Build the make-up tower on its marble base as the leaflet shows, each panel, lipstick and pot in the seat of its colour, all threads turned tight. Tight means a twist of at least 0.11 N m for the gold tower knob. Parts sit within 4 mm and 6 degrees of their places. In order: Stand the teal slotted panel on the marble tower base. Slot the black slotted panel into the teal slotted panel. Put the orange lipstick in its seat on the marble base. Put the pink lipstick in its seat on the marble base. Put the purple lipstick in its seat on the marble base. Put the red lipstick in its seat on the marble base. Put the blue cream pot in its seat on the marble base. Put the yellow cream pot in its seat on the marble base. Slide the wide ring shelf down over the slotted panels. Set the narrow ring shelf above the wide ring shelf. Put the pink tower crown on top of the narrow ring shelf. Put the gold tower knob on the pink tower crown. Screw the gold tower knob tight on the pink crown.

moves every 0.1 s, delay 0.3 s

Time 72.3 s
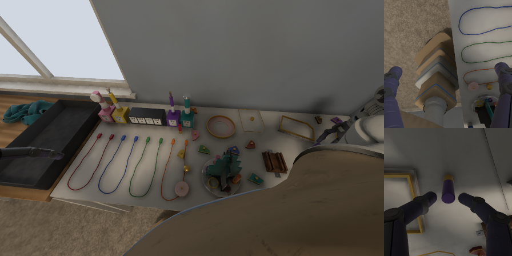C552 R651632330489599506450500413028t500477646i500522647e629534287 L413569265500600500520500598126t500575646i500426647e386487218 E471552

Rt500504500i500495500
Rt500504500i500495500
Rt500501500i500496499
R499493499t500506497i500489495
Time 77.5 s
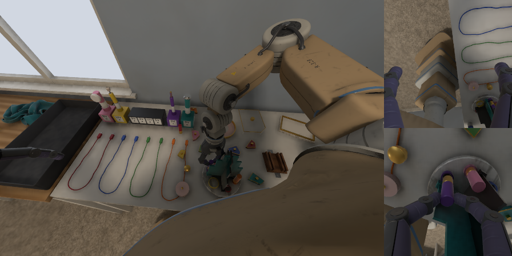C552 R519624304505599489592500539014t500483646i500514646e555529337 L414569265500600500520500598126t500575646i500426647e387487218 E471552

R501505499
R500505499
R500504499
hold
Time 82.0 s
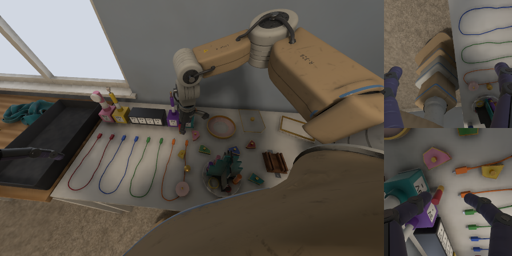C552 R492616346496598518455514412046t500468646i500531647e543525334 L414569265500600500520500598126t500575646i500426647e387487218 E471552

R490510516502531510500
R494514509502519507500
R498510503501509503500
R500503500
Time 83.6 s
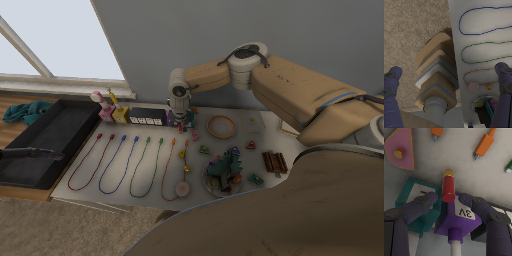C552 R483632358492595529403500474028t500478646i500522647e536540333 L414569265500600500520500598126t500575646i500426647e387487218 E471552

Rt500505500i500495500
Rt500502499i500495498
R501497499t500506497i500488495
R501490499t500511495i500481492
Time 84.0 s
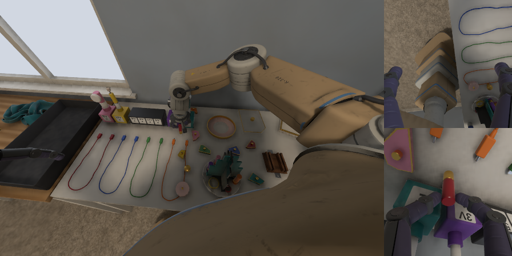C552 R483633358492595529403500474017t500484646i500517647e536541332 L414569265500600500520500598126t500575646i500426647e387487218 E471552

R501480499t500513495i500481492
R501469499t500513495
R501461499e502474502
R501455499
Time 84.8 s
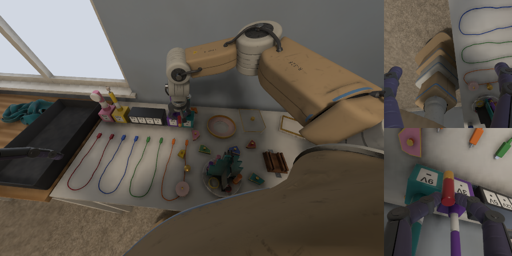C552 R483614358492595529404500474014t500485646i500515646e538529333 L414568265500600500520500598126t500575646i500426647e387486218 E471552

R501494499e498498499
Re498499499
hold
hold
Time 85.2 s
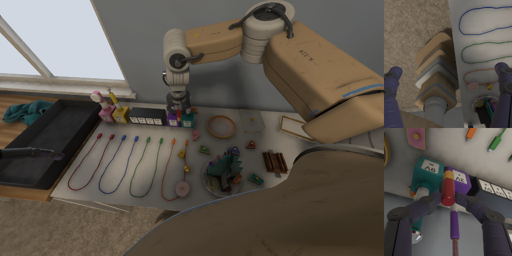C552 R483605358492595529403500474014t500485646i500515646e539521333 L414569265500600500520500598126t500575646i500426647e387487218 E471552

B499500499
B492504491
B480510477
R501497497 B467517461
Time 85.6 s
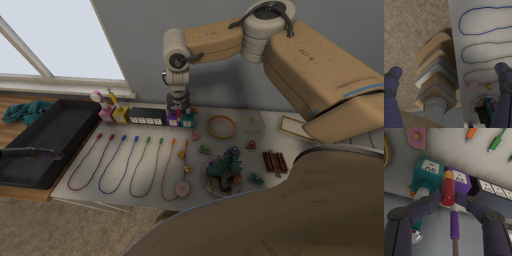C552 R483605358492595529403500474014t500485646i500515646e538521332 L414569265500600500520500598126t500575646i500426647e387487218 E471552

B456522448
B450525441
B449526440
B452525443
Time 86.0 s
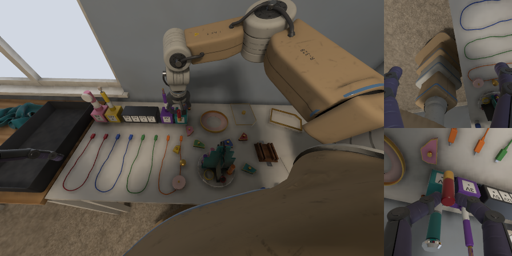C552 R483605357492595529403500474014t500485646i500515646e537520334 L415569264500600500520500598126t500575646i500426647e387486217 E471552

B461520453
B472514467
B486507483
hold
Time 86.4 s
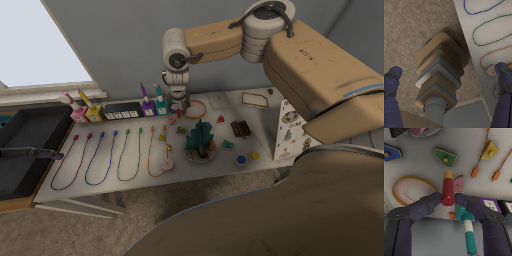C552 R483605359492595529403500474014t500485646i500515646e536521336 L414569265500600500520500598126t500575646i500426647e386487219 E471552

hold
hold
hold
hold
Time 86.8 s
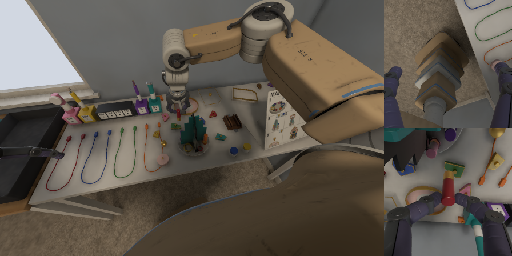C552 R482605359492595529403500474014t500485646i500515646e538521333 L414569266500600500520500598126t500575646i500426647e387487220 E471552

hold
hold
R509492502499497499500
R519484504497493498500e518487502
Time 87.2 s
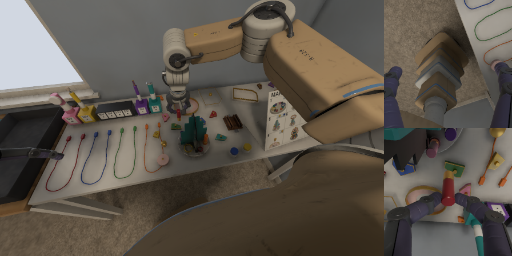C552 R483605358492595529403500474014t500485646i500515646e538521332 L414569265500600500520500598126t500575646i500426647e387487218 E471552

R530475506495489498500e528477501
R538471507494484497500e535476500
R543473503493474496500
R544482497493465496500
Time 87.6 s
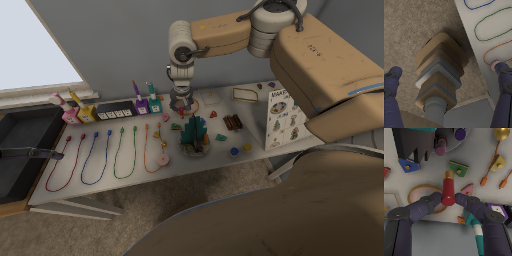C552 R488601360492596526405501467014t500485646i500515646e542518333 L414569265500600500520500598126t500575646i500426647e387487218 E471552

R542492490495459497500
R537501483497458498500
R534510474499465501500
R533516465499474504500
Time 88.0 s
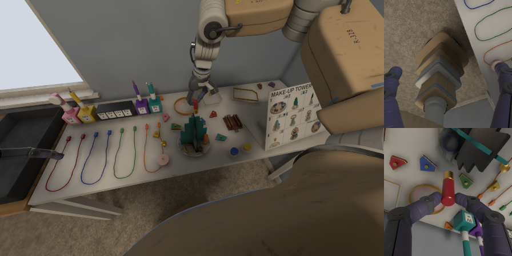C552 R505592360489598513426500432014t500485646i500515646e559510333 L414569265500600500520500598126t500575646i500426647e387487218 E471552

R531520460500484506500
R526523458501491507500
R513528457503495506500
R500532460504497505500
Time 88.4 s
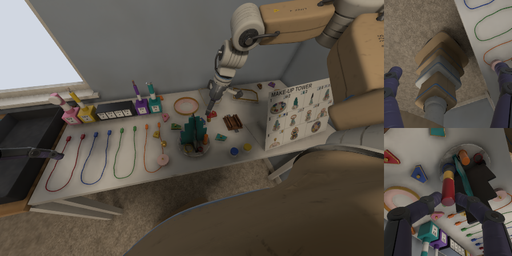C552 R519597348481598505464498407014t500485646i500515646e579513331 L414569265500600500520500598126t500575646i500426647e387487218 E471552

R485534470503497503500
R476536479501496502500
R476530489500496501500e468515514
R480522496e474510510
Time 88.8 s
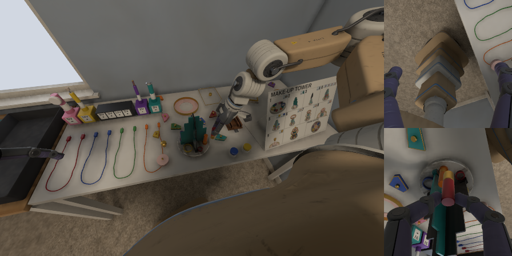C552 R522610332473596508471500404014t500485646i500515646e592522329 L414569265500600500520500598126t500575646i500426647e386487218 E471552

R489510499
hold
hold
hold
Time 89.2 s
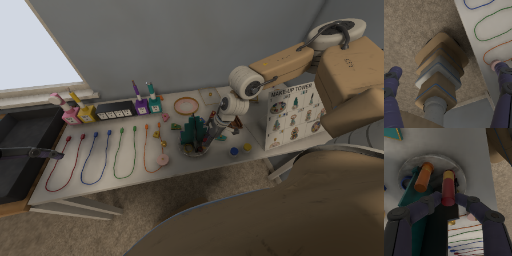C552 R514621329472596507475500403014t500485646i500515646e581528334 L414569265500600500520500598126t500575646i500426647e387486218 E471552

hold
hold
R495501500
R491503500501500501500
R491503500
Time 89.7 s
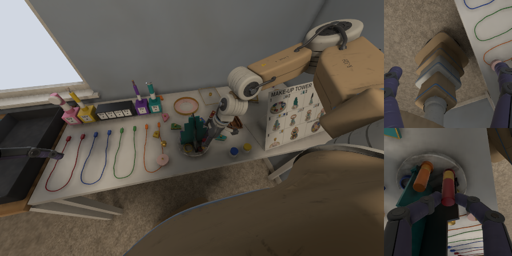C552 R513622329471596507475500403014t500485646i500515646e580529334 L414569265500600500520500598126t500575646i500426647e387487218 E471552

R494503500
R497503500
R499504499
R500504499
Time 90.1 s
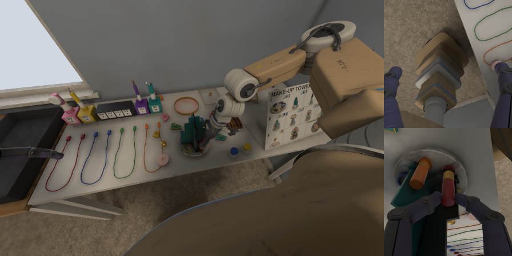C552 R511623329471595508475500403014t500485646i500515646e578530335 L414569265500600500520500598126t500575646i500426647e387486218 E471552

R501504499
R501504499
R500504499
R500504499
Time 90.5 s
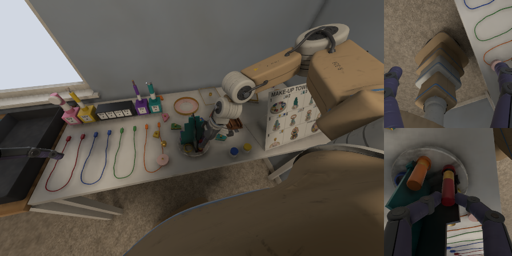C552 R510625329471595508475500403014t500485646i500515646e576531335 L414569265500600500520500598126t500575646i500426647e387487218 E471552

R500504499
hold
hold
hold
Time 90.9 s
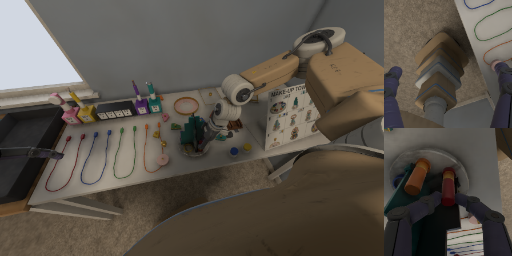C552 R510627329471595508475500403014t500485646i500515646e576533335 L414569265500600500520500598126t500575646i500426647e387487218 E471552

Rt500510496i500486495
Rt500503499i500495499
Rt500499500i500501500
Rt500497500i500503500
Rt500495500i500505500
Rt500494500i500506500
Rt500496500i500504500
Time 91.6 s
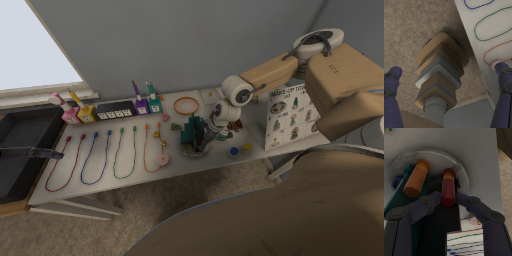C552 R510628329470595508475500403017t500483646i500517647e576533335 L414569265500600500520500598126t500575646i500426647e387487218 E471552

hold
R501497499
R502491499
R503483498
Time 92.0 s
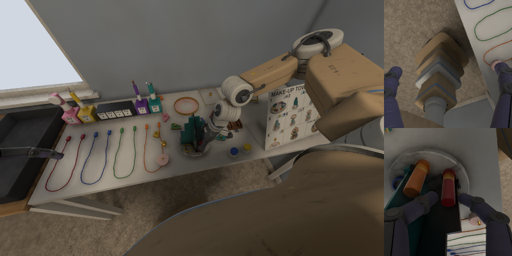C552 R510628329471595508475500403028t500478646i500522647e576533335 L414569265500600500520500598126t500575646i500426647e387486218 E471552

R506474497
R509469496
R510471496
R507479497
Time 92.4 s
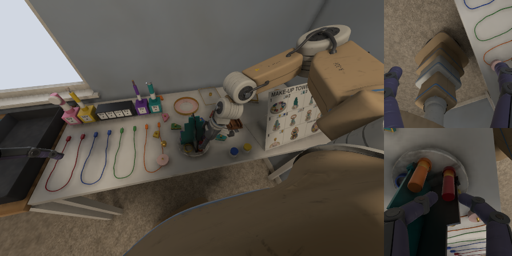C552 R511624329470595508475500403028t500478646i500522647e578532335 L414569265500600500520500598126t500575646i500426647e387486218 E471552

R504488499
R501495499
R500498499
hold
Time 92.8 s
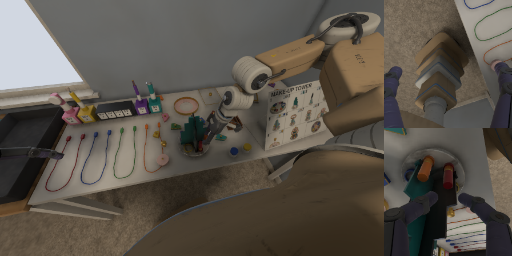C552 R514614328470595508475500403028t500478646i500522647e583525333 L414569265500600500520500598126t500575646i500426647e386487218 E471552

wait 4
R499498498
hold
hold
hold
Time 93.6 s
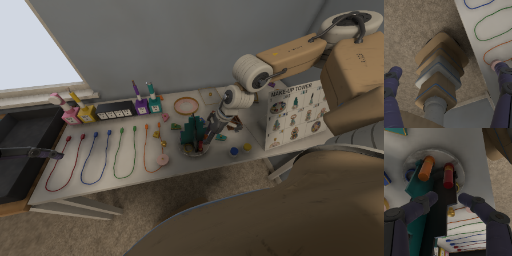C552 R514613328470595508475500403028t500477646i500522647e583525333 L414569265500600500520500598126t500575646i500426647e387487218 E471552

R510502498500496499500t500488500i500512500
R522505497500491498500t500482500i500518500e520502493
R536509497501486497500
R545511496501481496500
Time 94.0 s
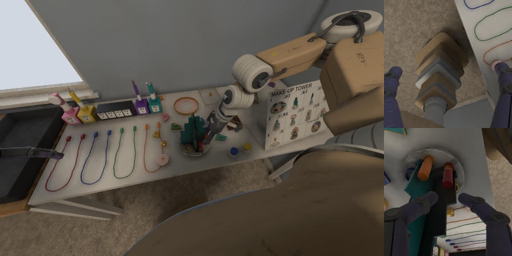C552 R514613328471595508476500403029t500477646i500522647e583525333 L414569265500600500520500598126t500575646i500426647e387487218 E471552

R550513495500479496500
R550513495499479496500
R548514496499479497500
R545515496500481497500
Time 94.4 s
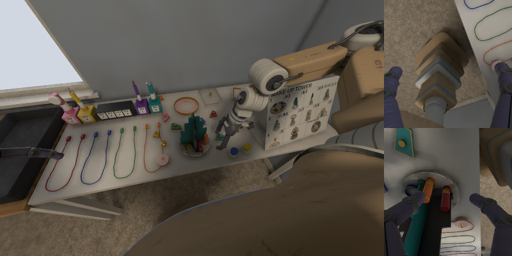C552 R530618327474596502498502400062t500460646i500539647e595527328 L414569265500600500520500598126t500575646i500426647e386487218 E471552

R532517497500486498500
R516518498500493498500
R505512499
hold
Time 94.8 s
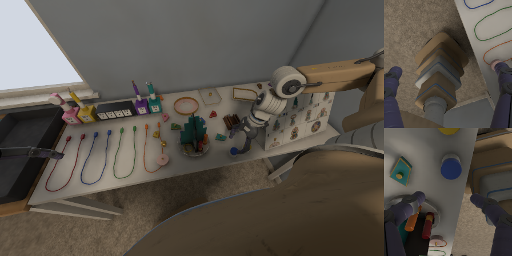C552 R549624325478597494525500403064t500460646i500540647e611533316 L414569265500600500520500598126t500575646i500426647e386487218 E471552

hold
hold
hold
hold
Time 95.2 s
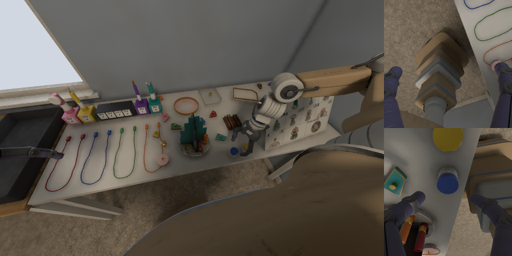C552 R552629325479598493529499404064t500460646i500540647e612535315 L414569265500600500520500598126t500575646i500426647e386487218 E471552

R498498499
hold
hold
hold
R500505498500499500500t500505500i500495500
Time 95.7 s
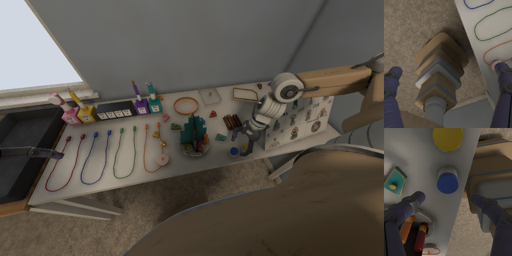C552 R552629325479598493529500404064t500460646i500540647e611535316 L414569265500600500520500598126t500575646i500426647e386487218 E471552

R501512499e497507501
R501517499t500505500i500495500
R501518499t500505500i500495500
R501517499t500505500i500495500
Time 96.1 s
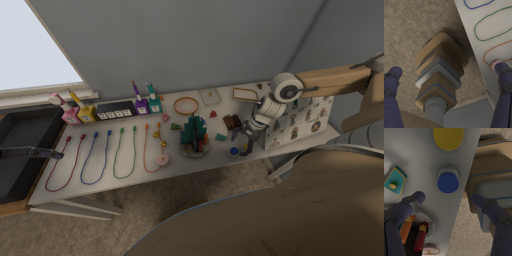C552 R551630325479598493529500404062t500461646i500539647e611535316 L414569265500600500520500598126t500575646i500426647e386487218 E471552

R500514499501500501500t500505500i500495500
R500508499t500505500i500495500
Rt500505500i500495500
Rt500505500i500495500
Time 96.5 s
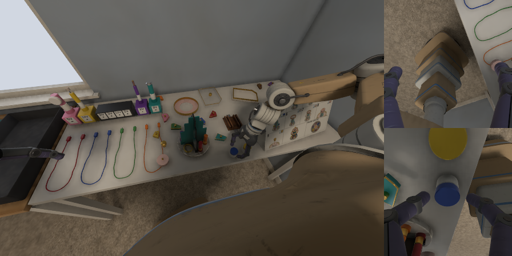C552 R552638325479598493530499405049t500467646i500533647e609538318 L414569265500600500520500598126t500575646i500426647e386487218 E471552

Rt500505500i500495500
Rt500505500i500495500
Rt500501500i500498500
R500497498t500505498i500491497
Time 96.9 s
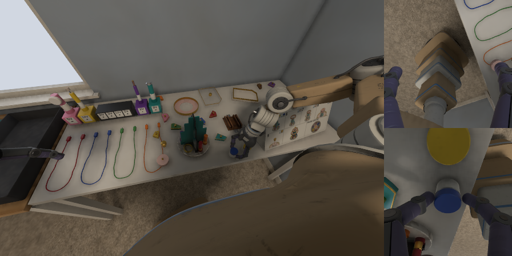C552 R552640326479597493530500405037t500473646i500527647e609539318 L414569265500600500520500598126t500575646i500426647e386487218 E471552

R500488499500499500500t500510496i500483494
R499479503500498500500t500513496i500480493
R495474517500494499500t500513496
R492475532501489499500t500513496i500481494
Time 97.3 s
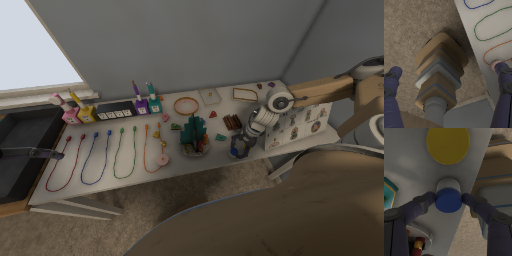C552 R552640325479597493530500405033t500476646i500525647e609539317 L414569265500600500520500598126t500575646i500426647e386487218 E471552

R488478543501485499500
R486483546500484499500
R480485546500483499500e458487529
R472487542501482499500
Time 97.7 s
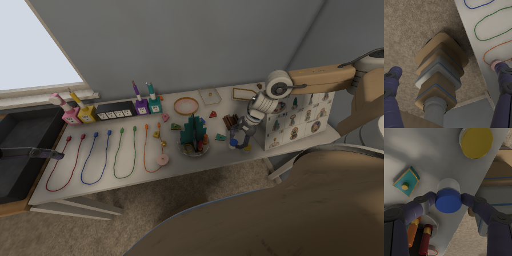C552 R550630335480598492541501409031t500477646i500524646e608536319 L414569265500600500520500598126t500575646i500426647e386487219 E471552

R464490534501481499500
R456493525500481500500
R451497517500482500500
R449500511501483501500
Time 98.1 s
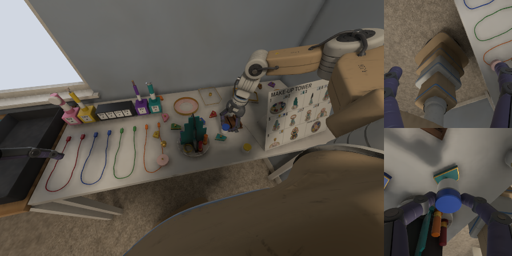C552 R540625354484598487563500422031t500477646i500524646e591531330 L414569265500600500520500598126t500575646i500426647e386487218 E471552

R453504503501486501500
R461508496500490501500
R473511489500494500500
R485512487
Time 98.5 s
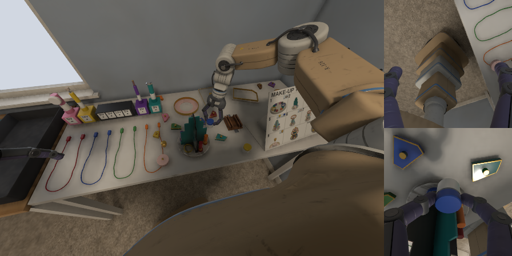C552 R521625360487598482580500440031t500477646i500524646e567531336 L414569265500600500520500598126t500575646i500426647e387487218 E471552

R494507490
hold
hold
hold
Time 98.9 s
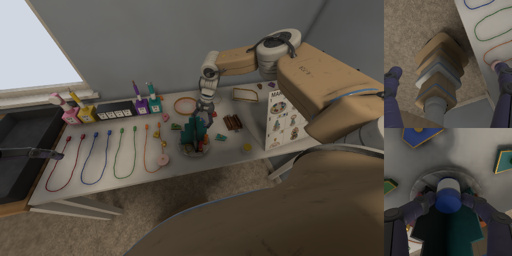C552 R510630357489598481585499447031t500477646i500524646e555534337 L414569265500600500520500598126t500575646i500426647e387487218 E471552

hold
hold
R502499499
hold
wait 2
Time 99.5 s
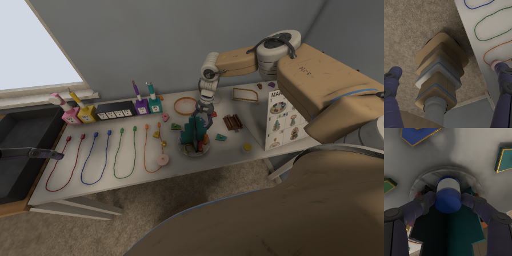C552 R510630356489598481585500447031t500477646i500524646e555535337 L414569265500600500520500598126t500575646i500426647e387487218 E471552

R498499495499500501500
R496501492498500502500
R496502492498500503500
R498502494
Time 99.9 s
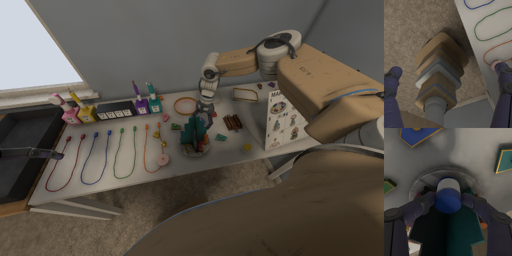C552 R510630356488598481585500447031t500477646i500524646e555535337 L414569265500600500520500598126t500575646i500426647e387487218 E471552

R499502496
R500503497
R500504498
R500504499
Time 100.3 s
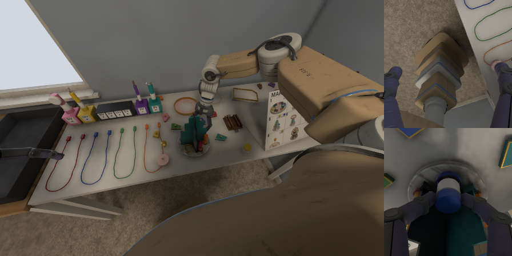C552 R509631354486597479585501447031t500477646i500524646e556536337 L414569265500600500520500598126t500575646i500426647e387487218 E471552

R500504499
R501504499
R501504499
R501504498
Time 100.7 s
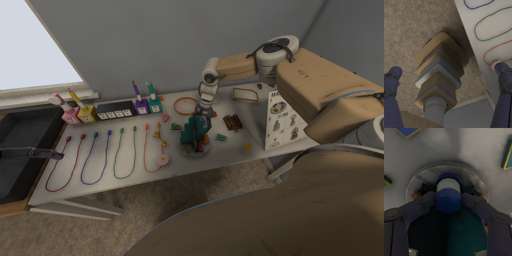C552 R509634354486597479585501447031t500477646i500524646e556538337 L414569265500600500520500598126t500575646i500426647e387487218 E471552

hold
hold
hold
R500499499t500510497i500486496
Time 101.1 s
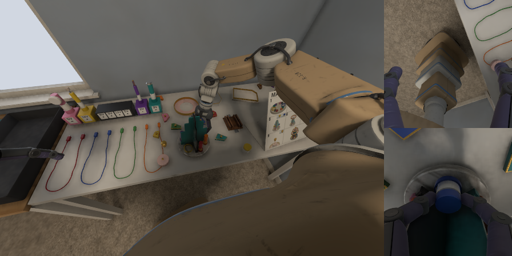C552 R509636353486597479585501447031t500477646i500524646e555539337 L414569265500600500520500598126t500575646i500426647e387487218 E471552

Rt500503499i500495499
Rt500499500i500501500
Rt500497500i500503500
Rt500495500i500504500
Rt500494500i500505500
hold
Ri500502500
R501497499
R502491501
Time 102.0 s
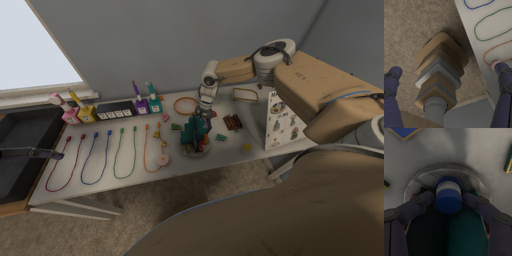C552 R509636354486597479585501447041t500471646i500529646e555539337 L414569265500600500520500598126t500575646i500426647e387487218 E471552

R504484503
R505475505
R506469507
R505470506
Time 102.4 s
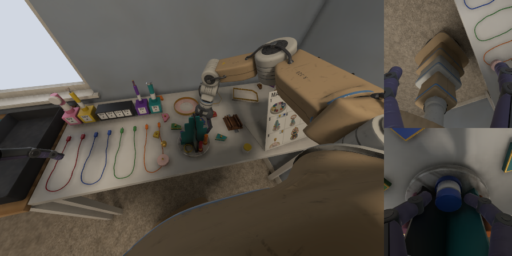C552 R509635354486597479585501447045t500469646i500531646e555539337 L414569265500600500520500598126t500575646i500426647e387487218 E471552

R504477504
R502487501
R501494500
hold
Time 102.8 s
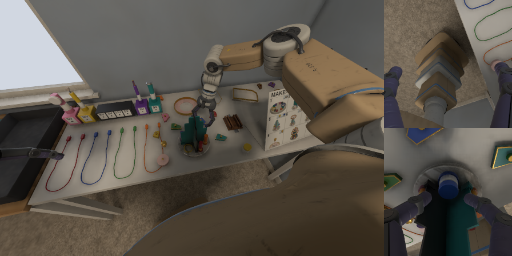C552 R511623357485597479584501447045t500469646i500531646e558532337 L414569265500600500520500598126t500575646i500426647e387487218 E471552

hold
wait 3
R500499498
hold
hold
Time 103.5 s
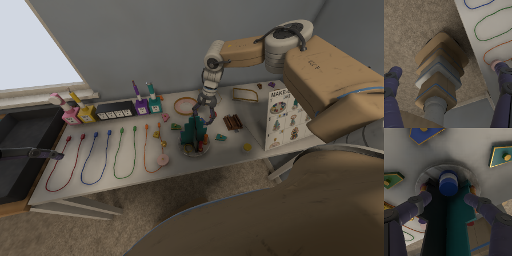C552 R511621358486597479585501447045t500469646i500531646e558530337 L414569265500600500520500598126t500575646i500426647e387487218 E471552

R501499498
hold
R501493498500503500500t500491500i500509500
R500482498500507499500
R502469498501514498500i500508500
R505457496501522497500
R515457491501529496500e530479495
